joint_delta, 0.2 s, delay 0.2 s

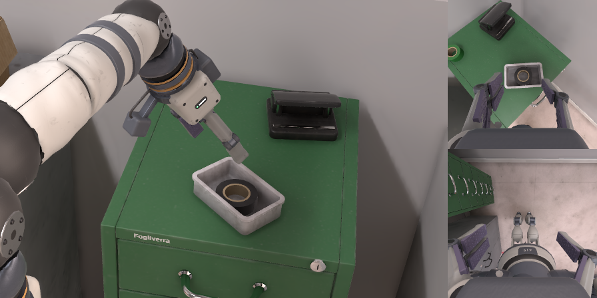R joints 154 7 92 86 -44 -100 84, 280 27 185, 0 0 -100, 0 -100 0, 120. L joints 157 -16 -78 105 64 -57 -42, 371 519 140, 37 39 -84, 72 -69 0, 74. Torso joints 403. Camera 467 -279 736, -9 79 -61, 99 16 6

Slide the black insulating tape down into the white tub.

R500500500500500501500500 L516484488505478480509500
